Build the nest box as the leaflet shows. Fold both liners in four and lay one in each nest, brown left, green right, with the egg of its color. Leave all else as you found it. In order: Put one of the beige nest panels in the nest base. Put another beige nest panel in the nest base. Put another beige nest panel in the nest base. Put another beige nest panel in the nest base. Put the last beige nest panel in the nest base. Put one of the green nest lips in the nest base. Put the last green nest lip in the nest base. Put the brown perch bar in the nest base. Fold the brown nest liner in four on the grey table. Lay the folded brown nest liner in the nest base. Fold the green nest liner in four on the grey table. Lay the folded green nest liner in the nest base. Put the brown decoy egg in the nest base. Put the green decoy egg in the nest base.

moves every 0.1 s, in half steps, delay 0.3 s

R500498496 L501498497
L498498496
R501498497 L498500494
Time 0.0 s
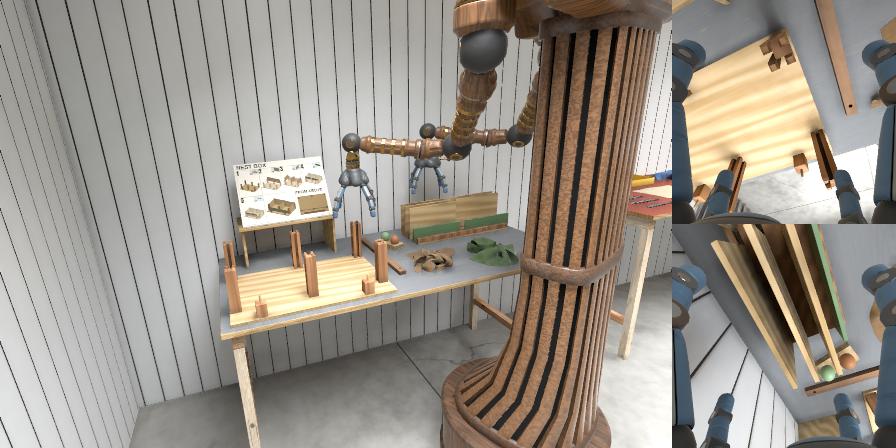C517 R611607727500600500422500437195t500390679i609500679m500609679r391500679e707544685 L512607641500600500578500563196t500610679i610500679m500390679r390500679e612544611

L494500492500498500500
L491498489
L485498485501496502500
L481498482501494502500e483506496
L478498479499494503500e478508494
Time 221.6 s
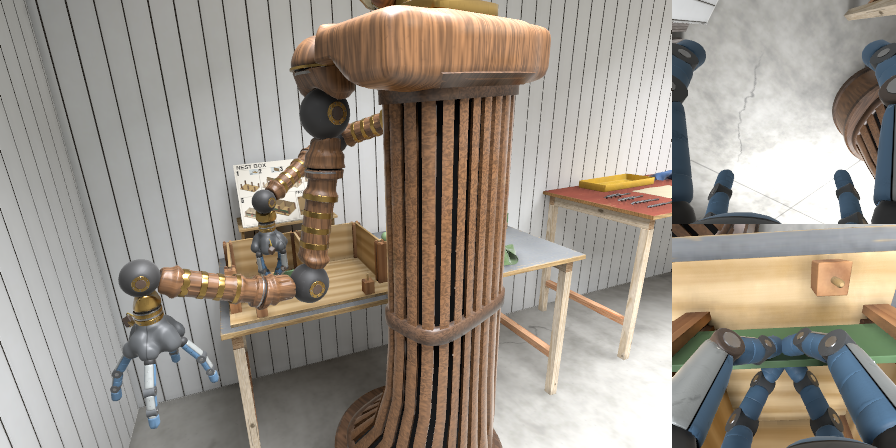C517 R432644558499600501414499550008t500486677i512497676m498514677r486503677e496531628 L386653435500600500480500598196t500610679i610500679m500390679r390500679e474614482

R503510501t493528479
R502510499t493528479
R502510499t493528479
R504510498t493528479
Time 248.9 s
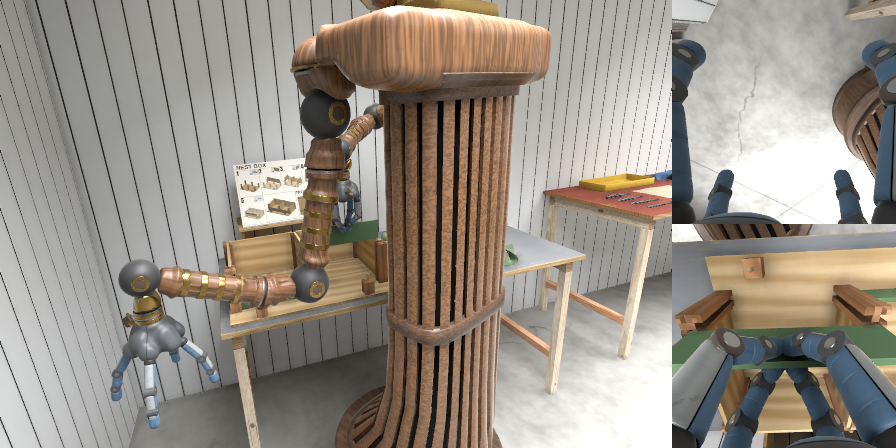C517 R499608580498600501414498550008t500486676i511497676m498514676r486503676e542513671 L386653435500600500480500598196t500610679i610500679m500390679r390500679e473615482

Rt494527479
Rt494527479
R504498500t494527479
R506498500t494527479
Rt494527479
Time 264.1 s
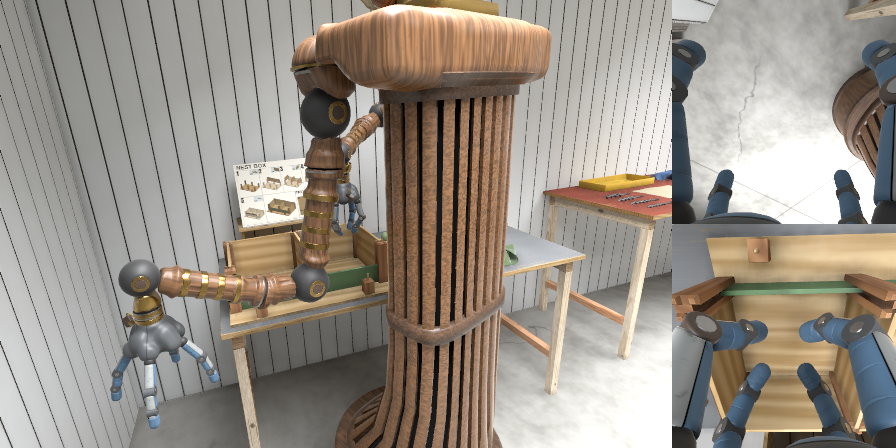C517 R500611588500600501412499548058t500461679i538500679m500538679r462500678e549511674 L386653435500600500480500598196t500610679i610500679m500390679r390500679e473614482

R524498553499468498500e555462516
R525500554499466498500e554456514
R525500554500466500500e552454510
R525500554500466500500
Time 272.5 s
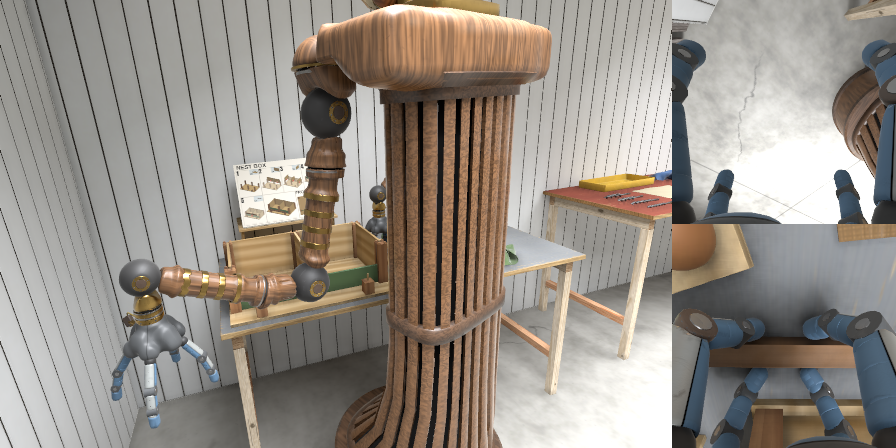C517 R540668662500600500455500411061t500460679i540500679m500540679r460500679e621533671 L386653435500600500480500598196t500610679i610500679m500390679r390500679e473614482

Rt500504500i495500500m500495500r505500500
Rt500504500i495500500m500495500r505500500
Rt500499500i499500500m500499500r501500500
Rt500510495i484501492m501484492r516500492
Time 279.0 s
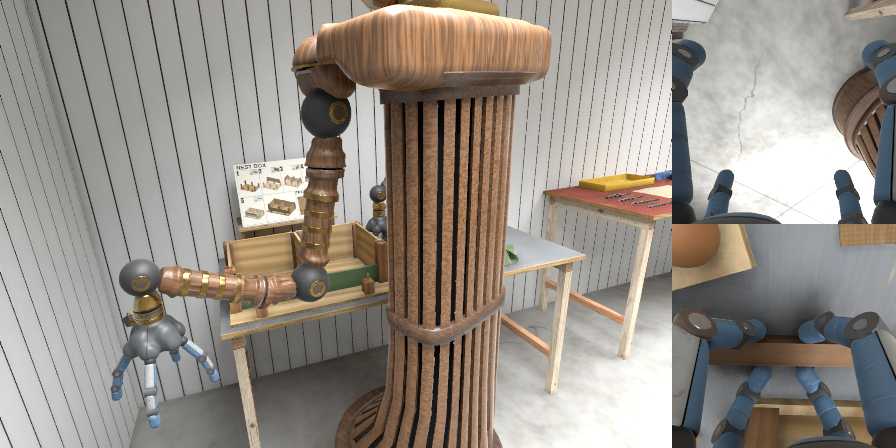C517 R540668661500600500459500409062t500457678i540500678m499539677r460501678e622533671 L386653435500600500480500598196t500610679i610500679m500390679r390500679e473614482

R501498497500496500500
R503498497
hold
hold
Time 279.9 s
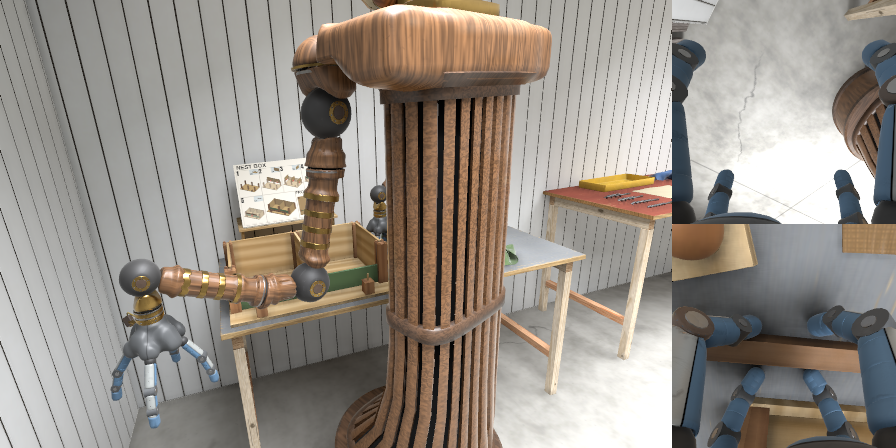C517 R541668660500600500466500406071t500455679i546500679m500546679r454500679e624535670 L386653435500600500480500598196t500610679i610500679m500390679r390500679e473614482

Rt500505500i495500500m500495500r505500500
Rt500505500i495500500m500495500r505500500
Rt500499500i495500500m500499500r505500500
Rt500499500i495500500r505500500
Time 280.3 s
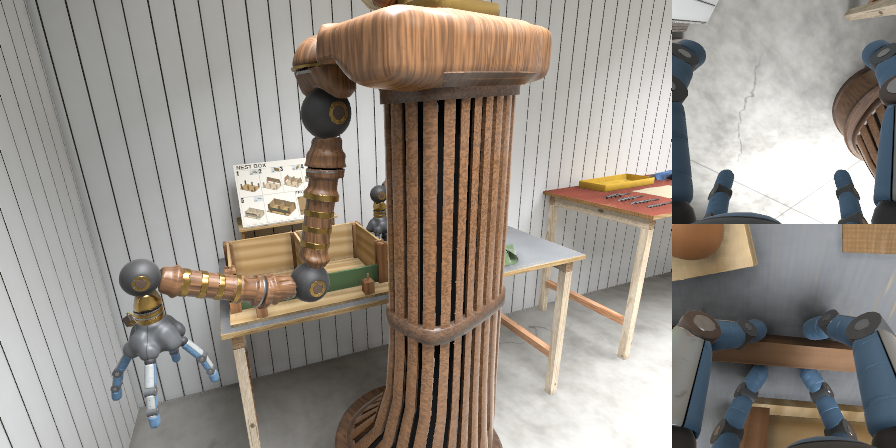C517 R541668660500600500466500406058t500462679i540500679m500540679r460500679e624535670 L386653435500600500480500598196t500610679i610500679m500390679r390500679e473614482

R500500500i495500500r505500500
Ri494500500r505500500
Ri494500500r505500500
Ri494500500r502500500
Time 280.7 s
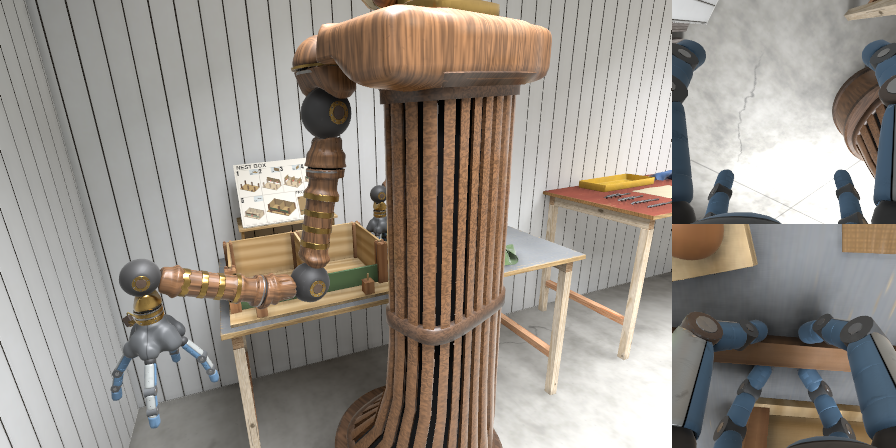C517 R541668660500600500466500406056t500462679i534500679m500538679r466500679e624535670 L386653435500600500480500598196t500610679i610500679m500390679r390500679e473614482

Rt500504499i496500498m500495499r504500498
Rt500508497i490500495m500488496r511500495
R501500497t500512495i484500491m500482493r517500492
Rt500512495i483501491m502484493r518499491
Rt500509496i484503492m503488495r517496492
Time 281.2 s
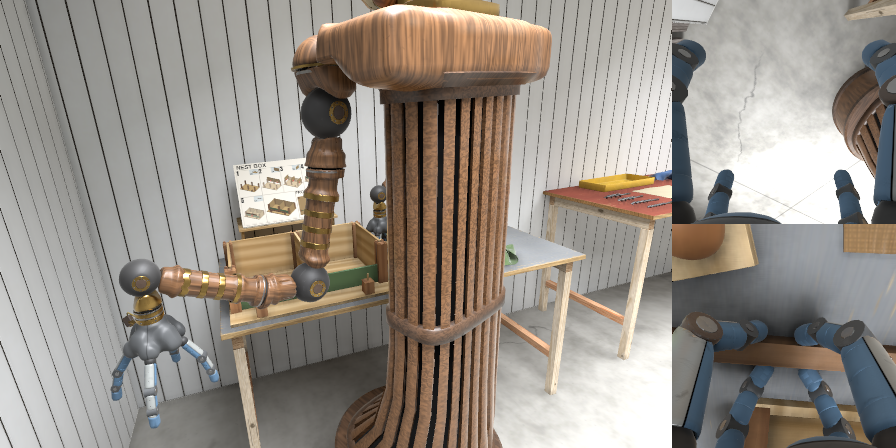C517 R541668661500600500466500406055t500463679i529500680m500538679r469500679e624535670 L386653435500600500480500598196t500610679i610500679m500390679r390500679e473614482

Ri484505492m505491496r516494492
Ri485506492r516493492
Rr516492492
Ri485507493
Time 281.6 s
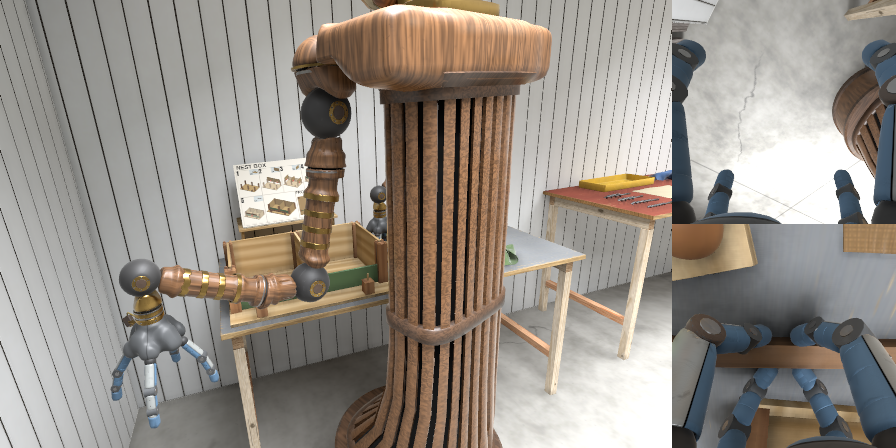C517 R541668660500600500466500406042t500468677i527496677m497530677r472504678e624536670 L386653435500600500480500598196t500610679i610500679m500390679r390500679e473614482

hold
Ri485508493m506491496r516490492
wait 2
Ri485509492m507491496r515489492
R502496499
R502492499i485510493m508491496r516488492
R502488499
R499482498
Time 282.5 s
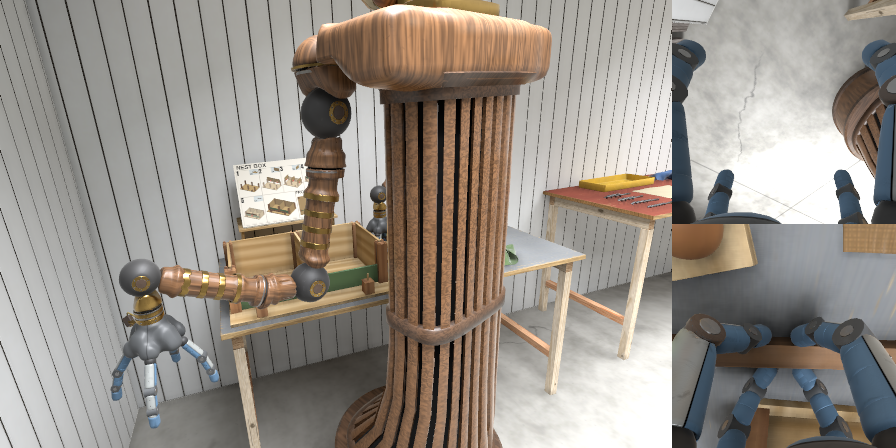C517 R541668660500600500466500406042t500468677i527497677m497530677r472503678e624536670 L386653435500600500480500598196t500610679i610500679m500390679r390500679e473614482

R499478498i486511493m509492496
R502474499
R502470499
R501462497
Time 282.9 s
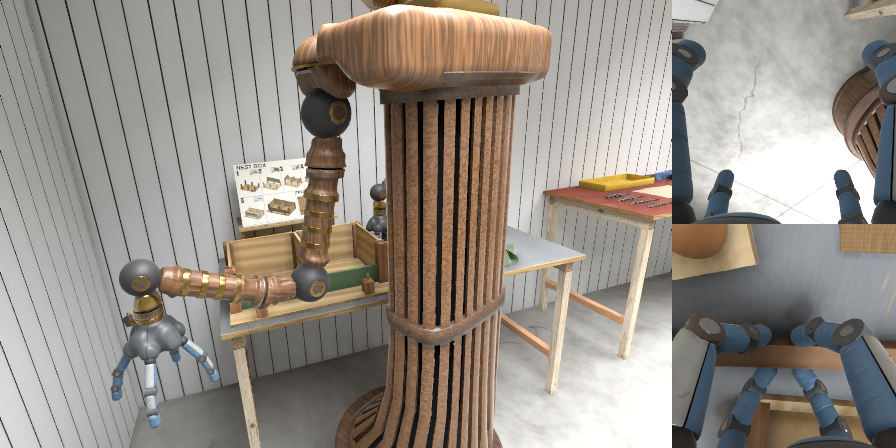C517 R541665660500600500466500406042t500468677i527497678m497530677r472503678e624534670 L386653435500600500480500598196t500610679i610500679m500390679r390500679e473614482

R501452497t500508496i486511493m510491496
R501440497
R501434497
R501430497
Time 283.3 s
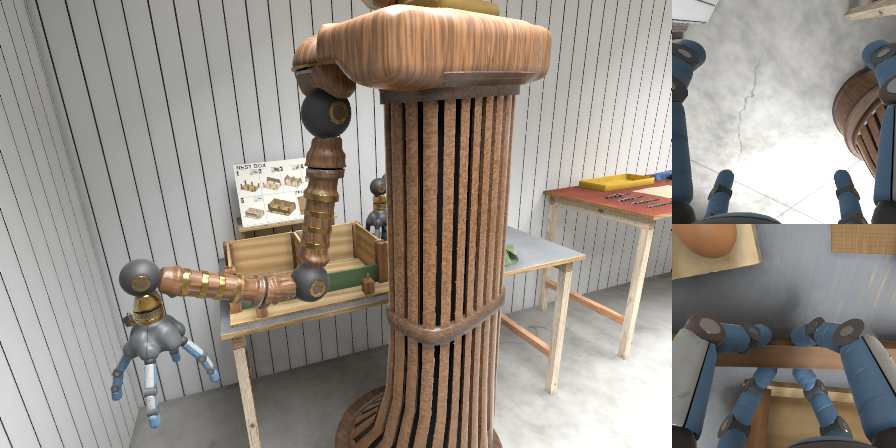C517 R541656660500600500466500406042t500468677i527497678m497530677r472503678e627528671 L386653435500600500480500598196t500610679i610500679m500390679r390500679e473614482

R503428497
R501426497i486512493m511491496
R501428497e503446503
R501428497e505442502
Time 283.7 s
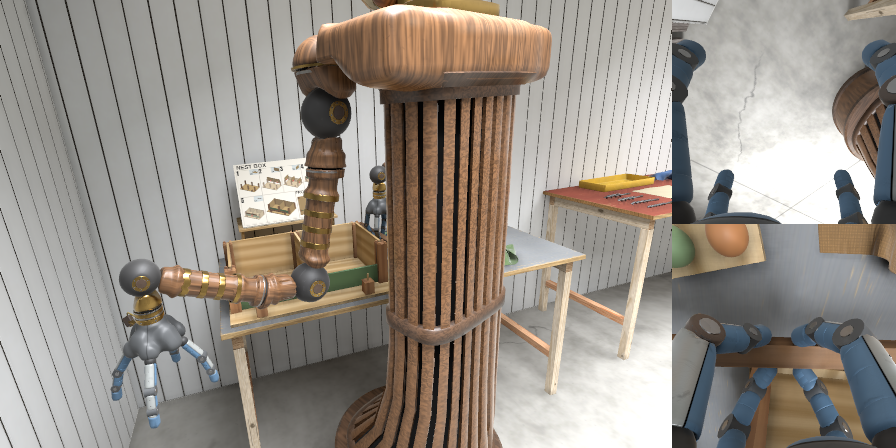C517 R541643660500600500466500406042t500468677i527497678m498531677r472503678e629520672 L386653435500600500480500598196t500610679i610500679m500390679r390500679e473614482

R501428497
R500430496
R500432496
R501442497
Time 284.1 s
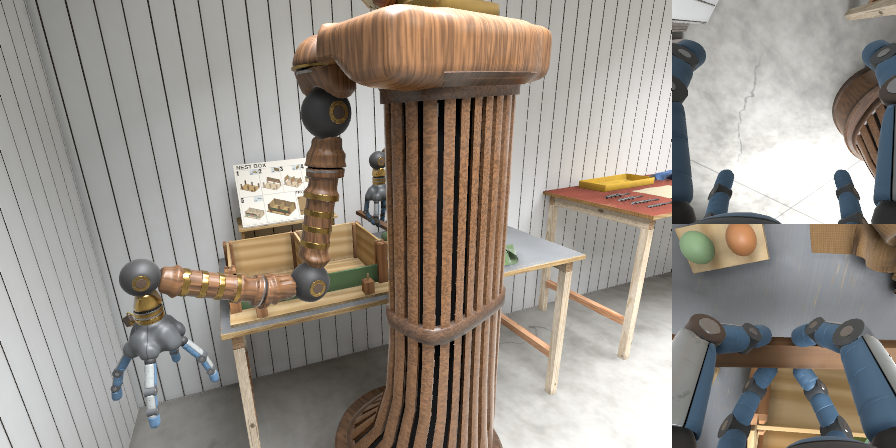C517 R541626660500600500466500406042t500468677i527498678m498531677r472503678e632505672 L386653435500600500480500598196t500610679i610500679m500390679r390500679e473614482

R501458497
R502474499
R502486499
hold
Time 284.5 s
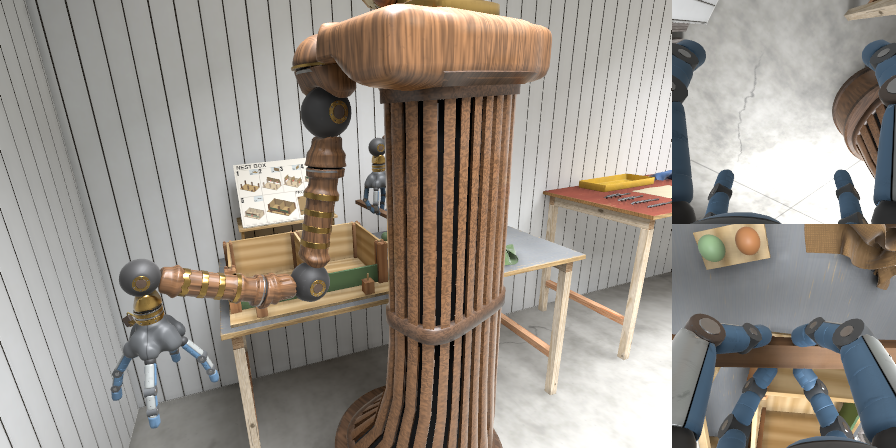C517 R541614659500600500466500406042t500468677i527498678m498531677r472503678e633498671 L386653435500600500480500598196t500610679i610500679m500390679r390500679e473614482

hold
R501498497
R498498496500502500500
R494498492500504500500
R487498486500506500500
R479498476500510500500e472506512
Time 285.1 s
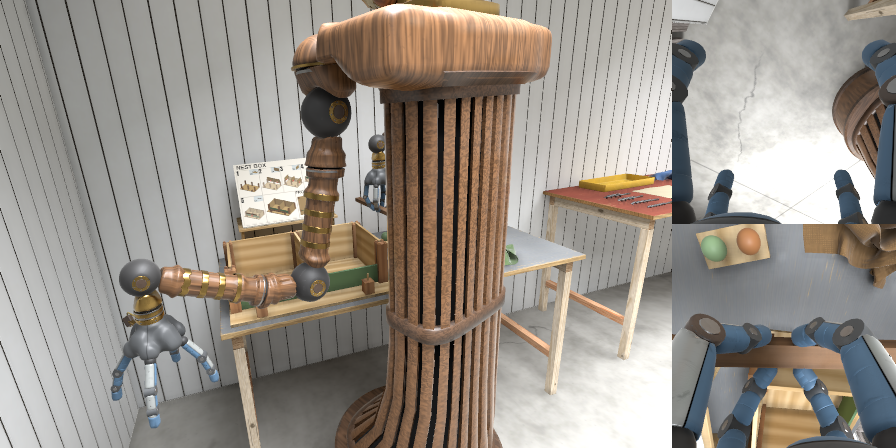C517 R541612659500600500466500406042t500468677i527498678m498531677r472503678e634496670 L386653435500600500480500598196t500610679i610500679m500390679r390500679e473614482

R473498468500514500500
R466498460500518500500
R460498456500520500500
R456498453500522500500
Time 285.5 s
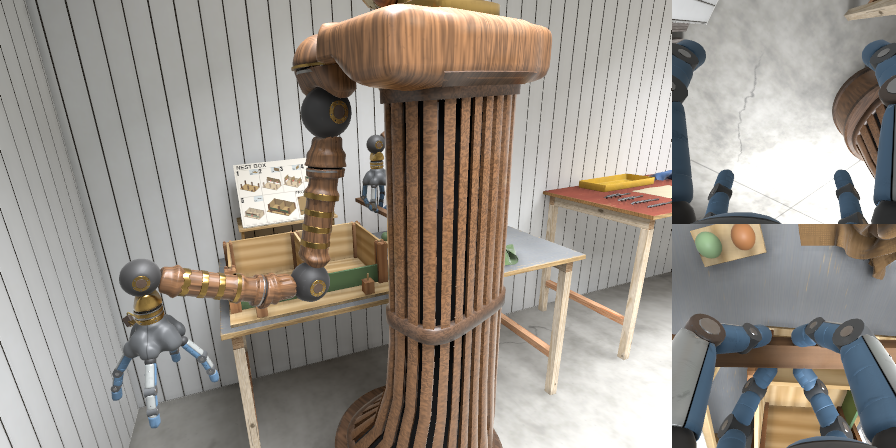C517 R538612656500600500461500408042t500468677i527498678m498531677r472503678e631497672 L386653435500600500480500598196t500610679i610500679m500390679r390500679e473614482

R456498453501522502500
R457500451501522502500
R457498451500522500500e439528515
R456498453500522500500e436524514
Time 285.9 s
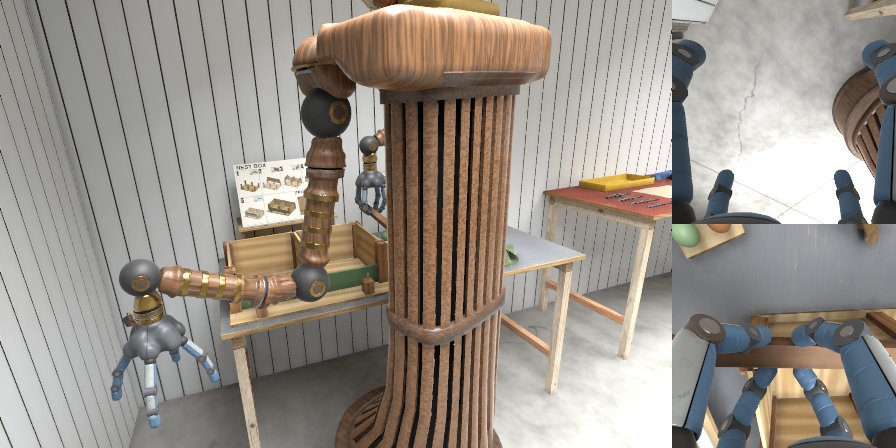C517 R530612648500600500447500415042t500468677i527498678m498531677r472503678e622502675 L386653435500600500480500598196t500610679i610500679m500390679r390500679e473614482

R456498453500522500500
R456498451500522500500
R456498451500524500500
R456498453501524502500
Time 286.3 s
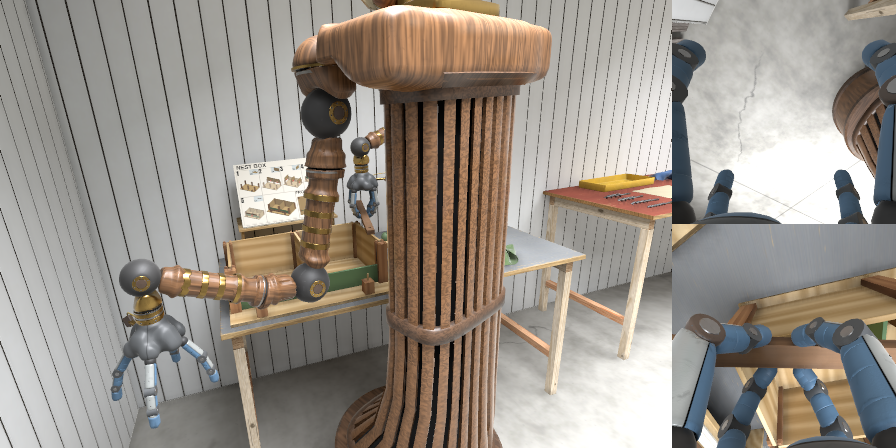C517 R520612637500600500434500425042t500468677i527498678m498531677r472503678e609508679 L386653435500600500480500598196t500610679i610500679m500390679r390500679e473614482

R458500453501522502500
R460500452498522501500e434526498
R458498453500522500500
R460498452501522502500
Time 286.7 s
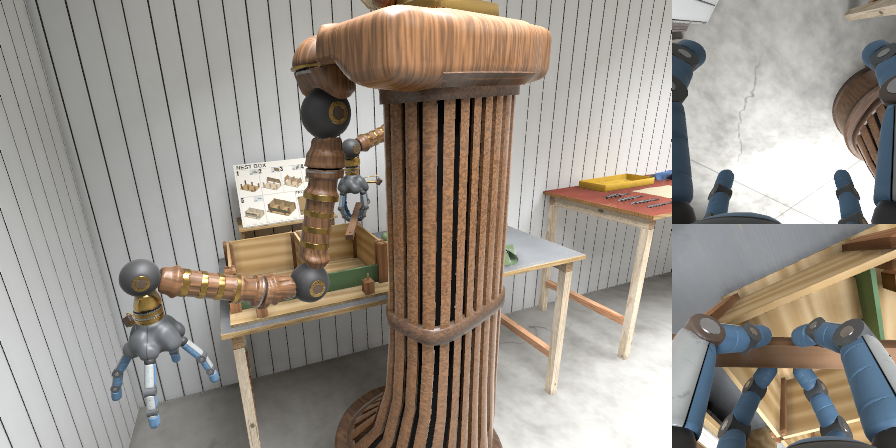C517 R509612627500600500421500439042t500468677i527498678m498531677r472503678e595515680 L386653435500600500480500598196t500610679i610500679m500390679r390500679e473614482

R464498450501522502500
R468498450499522503500
R473498451499522503500
R476500449500524500500e443522487
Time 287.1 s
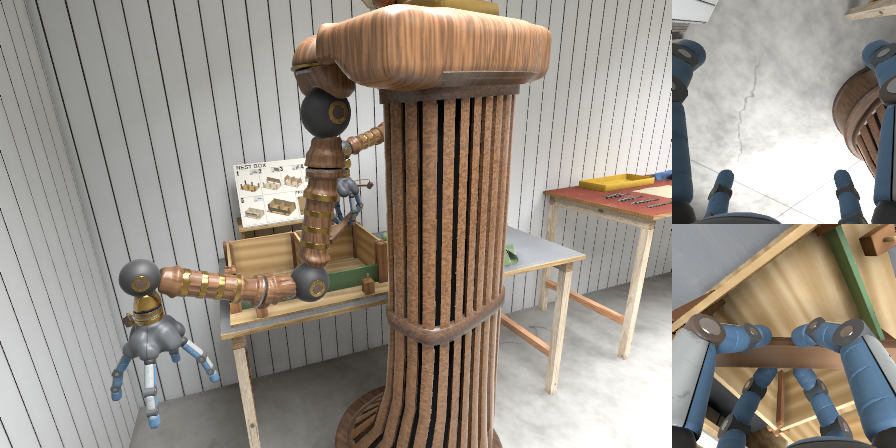C517 R500612616500600500412500453042t500468677i527498678m498531677r472503678e580521679 L386653435500600500480500598196t500610679i610500679m500390679r390500679e473614482

R480500448500524500500
R480498448501522502500
R480498448501522502500
R480498448501522502500
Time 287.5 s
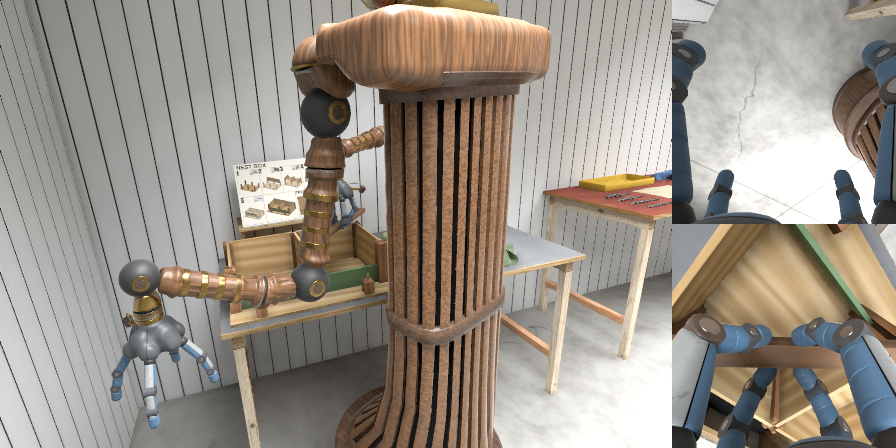C517 R493612605500600500405500470042t500468677i527498678m498531677r472503678e567527677 L386653435500600500480500598196t500610679i610500679m500390679r390500679e473614482

R480500448499522503500
R480500448499522503500
R480498448501522502500e445520473
R480498448501522502500e444516471
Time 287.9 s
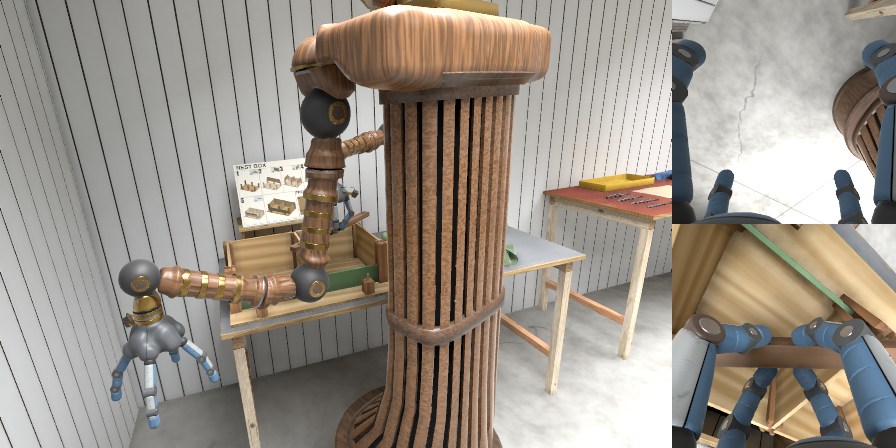C517 R488612594499600501401499487042t500468677i527498678m498531677r472503678e556533672 L386653435500600500480500598196t500610679i610500679m500390679r390500679e473614482

R480498448501522502500
R480500448501522502500
R480498448499522503500
R480498448498524501500
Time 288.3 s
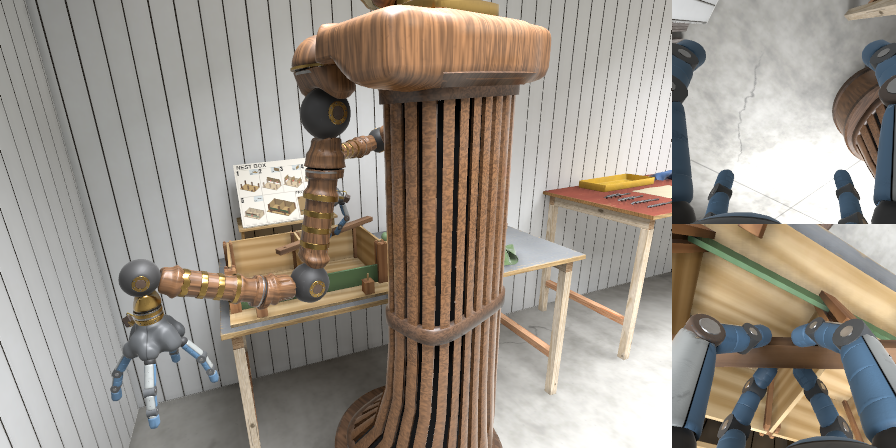C517 R483612582499600501400499504042t500468677i527498678m498531677r472503678e544538666 L386653435500600500480500598196t500610679i610500679m500390679r390500679e473614482

R481498449500524500500
R481500449501522502500e451514462
R482500451501520502500e457512466
R484498457499518503500e464512465
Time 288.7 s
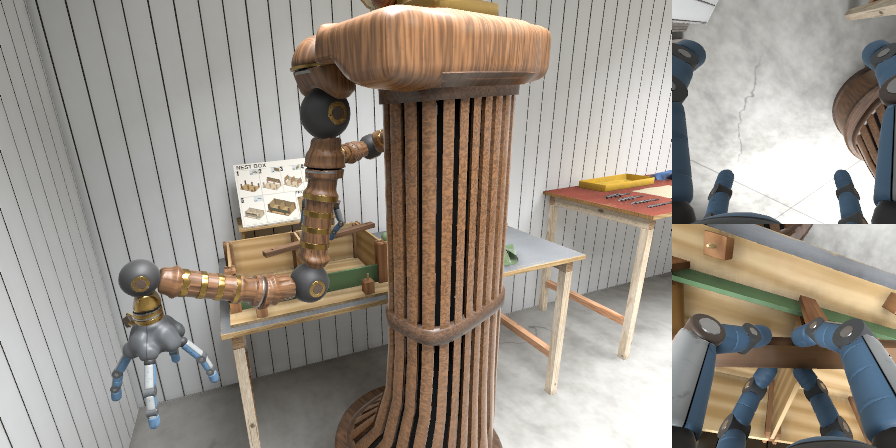C517 R478612571498600501402498522042t500468677i527498678m498531677r472503678e533544659 L386653435500600500480500598196t500610679i610500679m500390679r390500679e473614482

R487498464499516503500
R492498475501510502500
R497498482501506502500
R498498490500504500500
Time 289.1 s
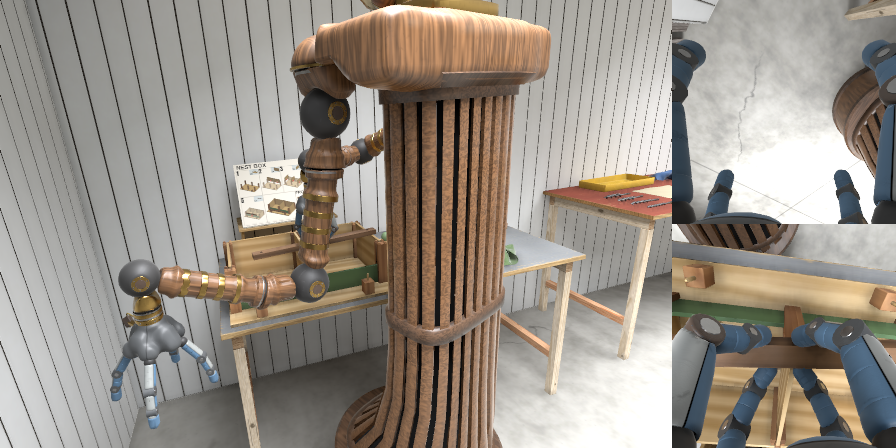C517 R473612560498600502407498537042t500468677i527498678m498531677r472503678e524547651 L386653435500600500480500598196t500610679i610500679m500390679r390500679e473614482

R500498496
hold
R504498498
R504498498501502502500
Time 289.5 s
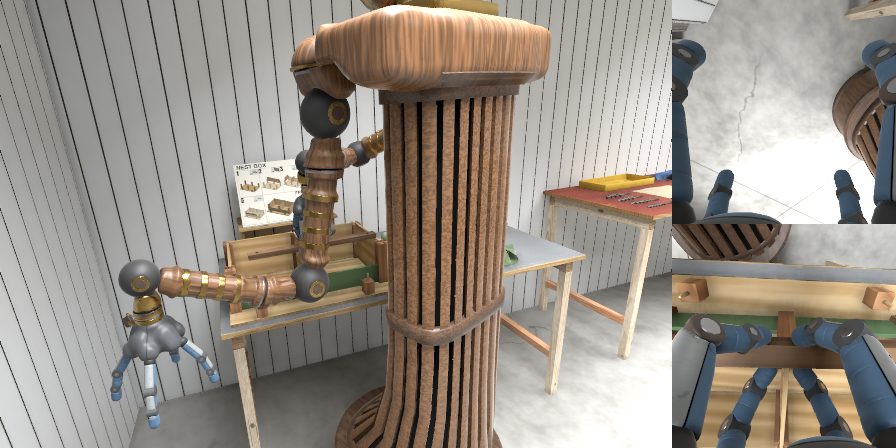C517 R471612556498600502410497543042t500468677i527498678m498531677r472503678e520549647 L386653435500600500480500598196t500610679i610500679m500390679r390500679e473614482

hold
R502498499500500500500
hold
hold
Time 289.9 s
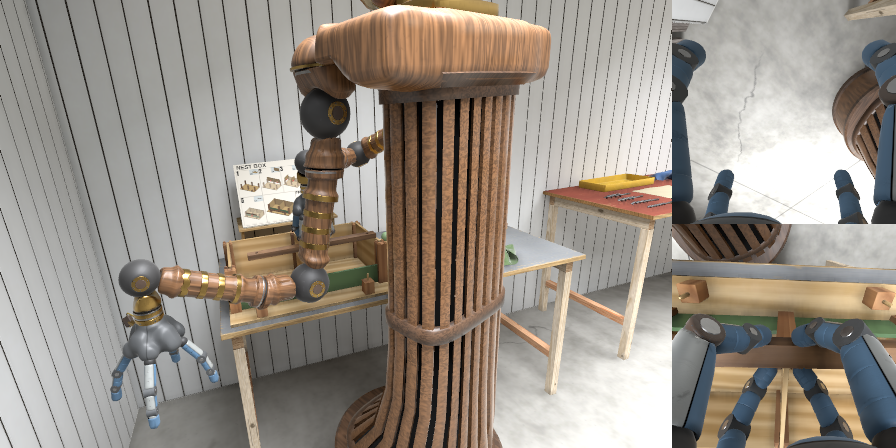C517 R471612556498600503410497543042t500468677i527498678m498531677r472503678e520549647 L386653435500600500480500598196t500610679i610500679m500390679r390500679e473614482

R504500498
R504502498
R502504495
R501506493
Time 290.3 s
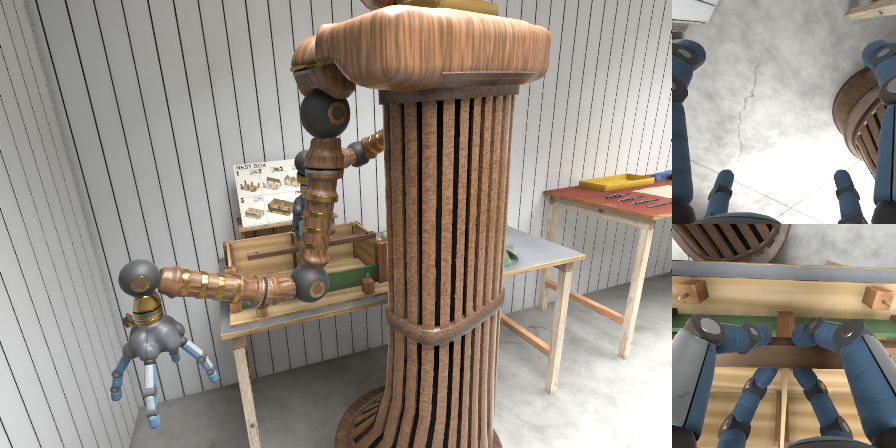C517 R471612556498600503410497543042t500468677i527498678m498531677r472503678e520549646 L386653435500600500480500598196t500610679i610500679m500390679r390500679e473614482

R503506492
R503506492
R501506493
R501508493
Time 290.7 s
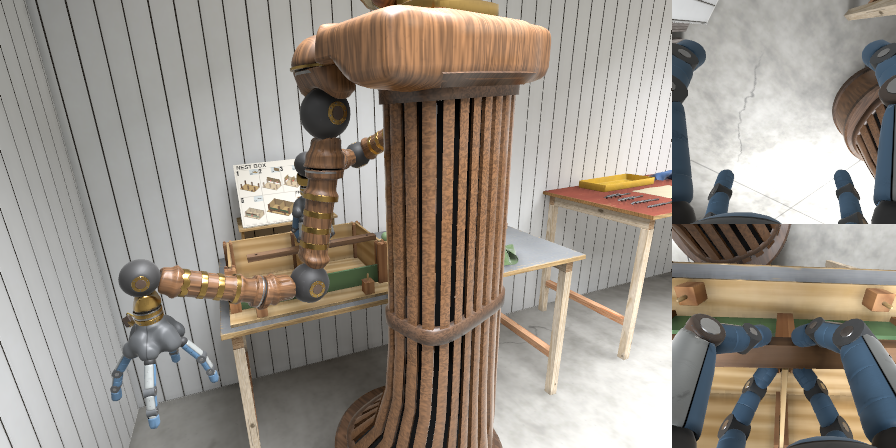C517 R471614555498600503410497543042t500468677i527498678m498531677r472503678e519550645 L386653435500600500480500598196t500610679i610500679m500390679r390500679e473614482

R501508493
R501506493
R501506493
R501508493
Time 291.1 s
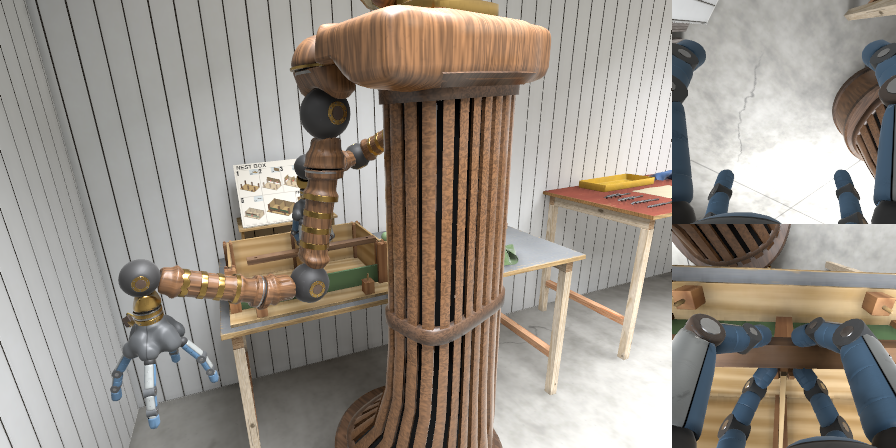C517 R471616553498600502410497543042t500468677i527498678m498531677r472503678e519551644 L386653435500600500480500598196t500610679i610500679m500390679r390500679e473614482

R502508495
R503508497
R503508497
R503508497
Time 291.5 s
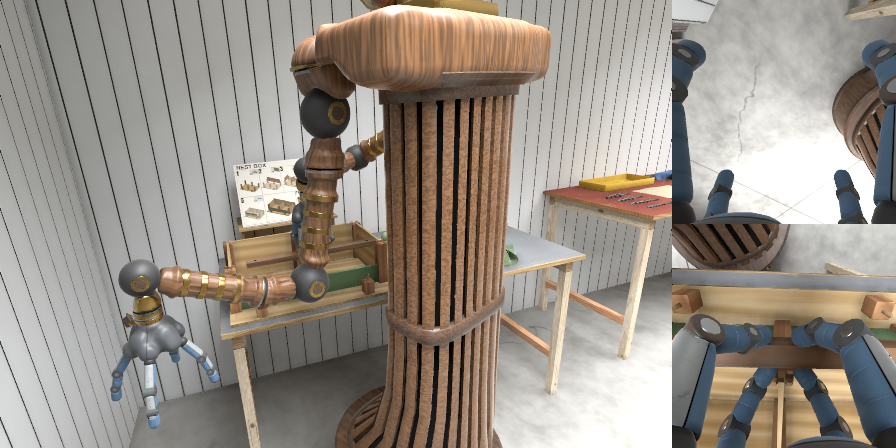C517 R470618552498600503410497543042t500468677i527498678m498531677r472503678e518552643 L386653435500600500480500598196t500610679i610500679m500390679r390500679e473614482

R503508497
R502508495
R502510495e497500499
R504510498
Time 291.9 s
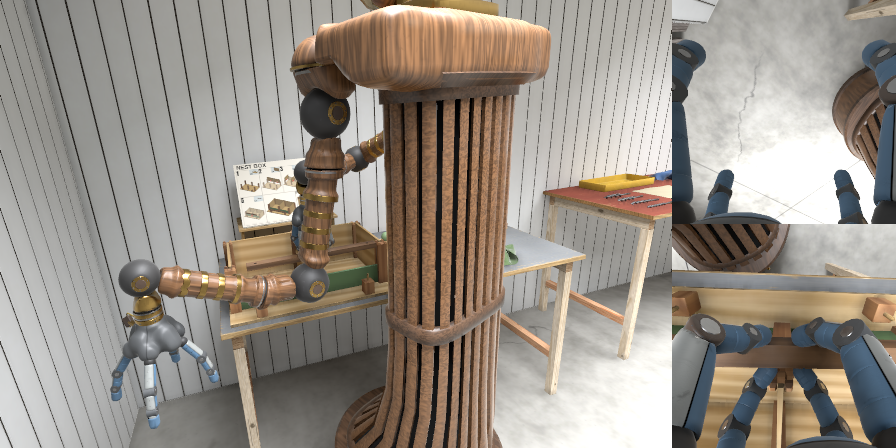C517 R470620551498600503410497543042t500468677i527498678m498531677r472503678e518553642 L386653435500600500480500598196t500610679i610500679m500390679r390500679e473614482

R503508501
R502508499
R502510499
R504510498
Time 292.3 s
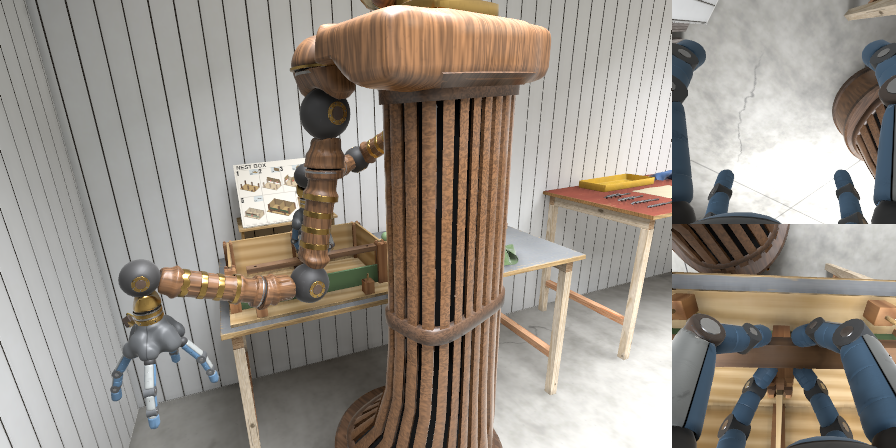C517 R470623551498600503410497543042t500468677i527498678m498531677r472503678e518554642 L386653435500600500480500598196t500610679i610500679m500390679r390500679e473614482

R504508500
R503508501
R502510499t499507497
R502510499
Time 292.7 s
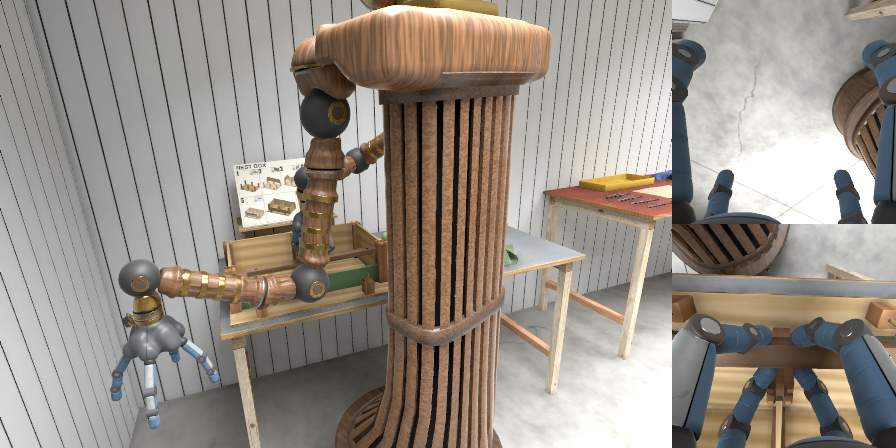C517 R470625550498600503410497543042t500468677i527498678m498531677r472503678e518555641 L386653435500600500480500598196t500610679i610500679m500390679r390500679e473614482

R504508498
R504508498
R503510501
R503510501
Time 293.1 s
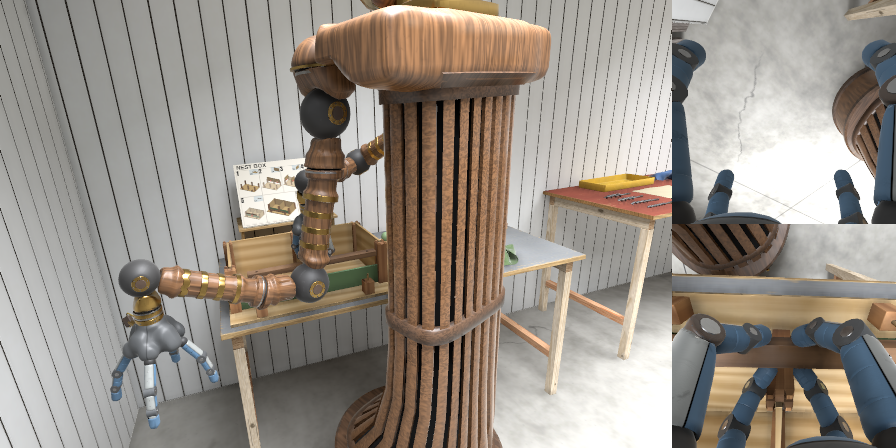C517 R470628550498600503410497543043t500468677i527498678m498531677r472503678e519556641 L386653435500600500480500598196t500610679i610500679m500390679r390500679e473614482

R503510501
R504510498
R504508498
R502508499e500498500
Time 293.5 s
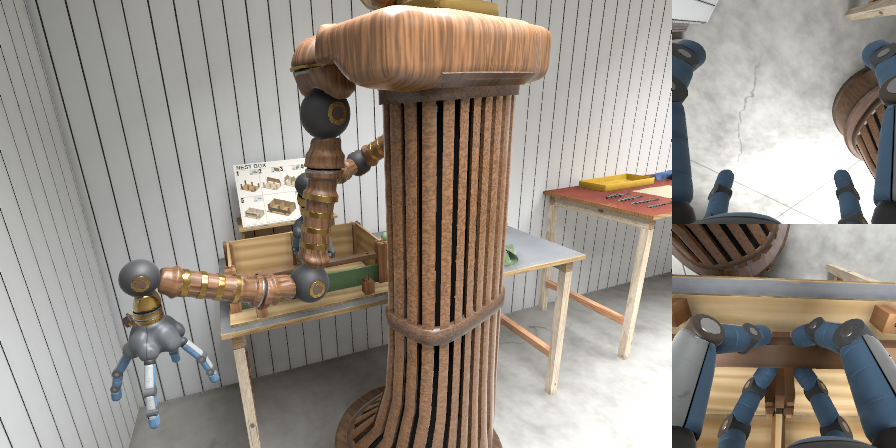C517 R470630550498600502410497543043t500468677i527498678m498531677r472503678e520558641 L386653435500600500480500598196t500610679i610500679m500390679r390500679e473614482

R503508501e500498500
R503510501e500502500
R504510498e502506499
R502508499e502504499
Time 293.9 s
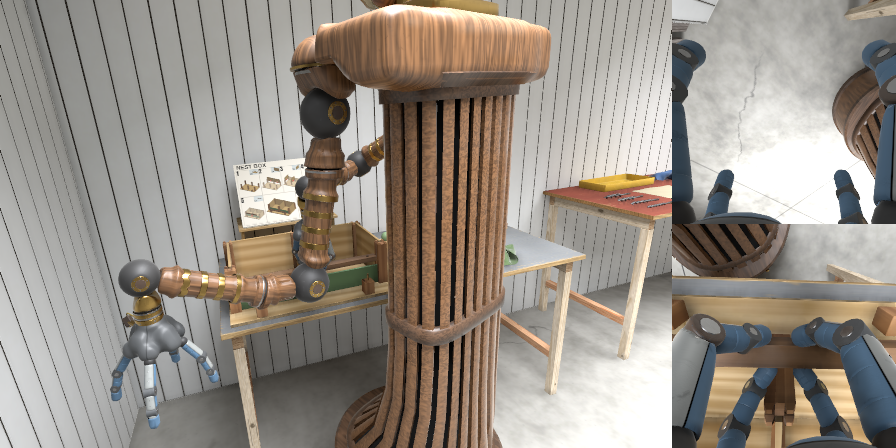C517 R470633550498600503410497543043t500468677i527498678m498531677r472503678e520558641 L386653435500600500480500598196t500610679i610500679m500390679r390500679e473614482

R502508499e502502499
R503510501e502502499
R503510501e502504499
R502510499e502506499
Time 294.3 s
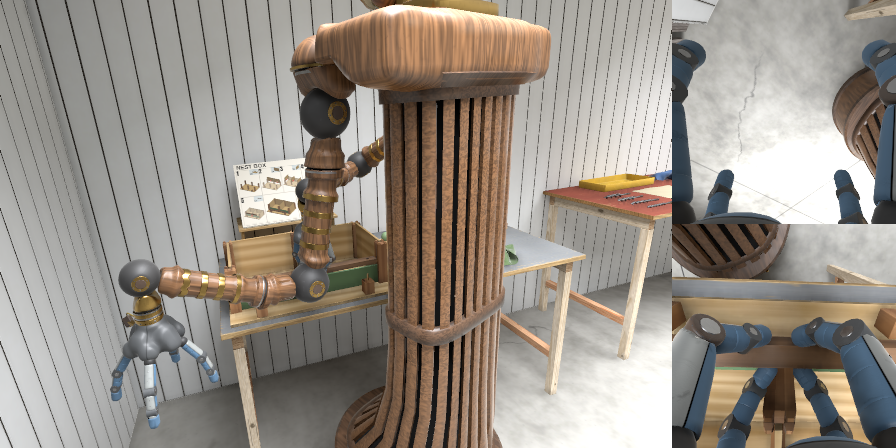C517 R470635550498600502410497543043t500468677i527498678m498531677r472503678e520559640 L386653435500600500480500598196t500610679i610500679m500390679r390500679e473614482

R504508498e502504499
R504508498e502504499
R502510499e503504501
R502510499e502504499
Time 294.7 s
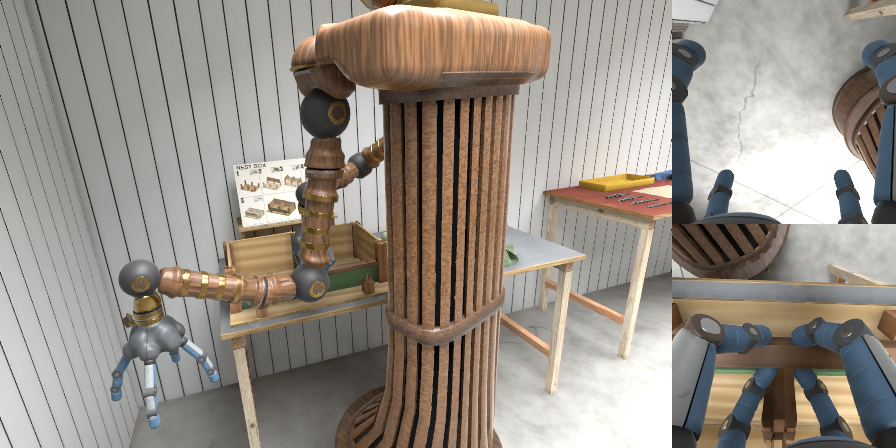C517 R470638551498600503410497543043t500468677i527498678m498531677r472503678e521560640 L386653435500600500480500598196t500610679i610500679m500390679r390500679e473614482

R503508501e502502499
R503510501e502504499
R503510503e503502501
R502508504
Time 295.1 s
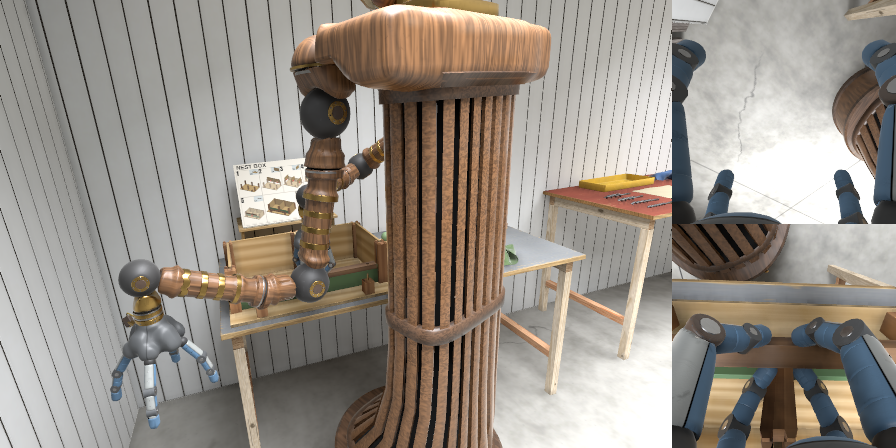C517 R470640550498600502410497543043t500468677i527498678m498531677r472503678e521561640 L386653435500600500480500598196t500610679i610500679m500390679r390500679e473614482

R500506504
R502508504
R502506504
R502504504
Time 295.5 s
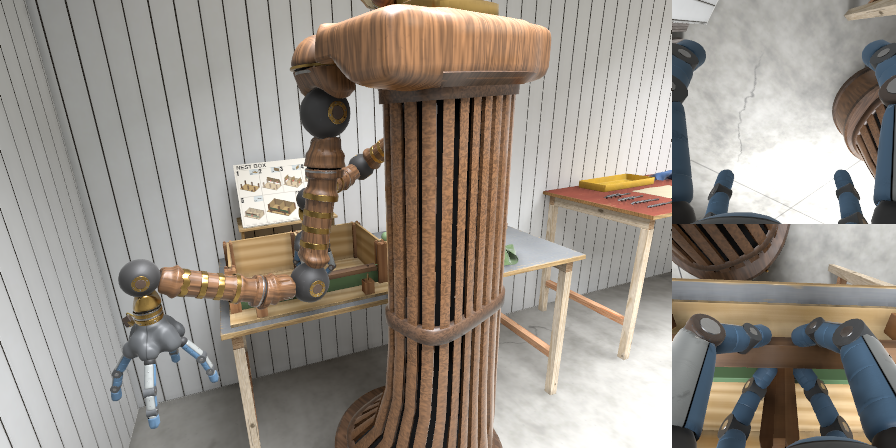C517 R470643551498600503410497543043t500468677i527498678m498531677r472503678e522562640 L386653435500600500480500598196t500610679i610500679m500390679r390500679e473614482

hold
hold
hold
hold
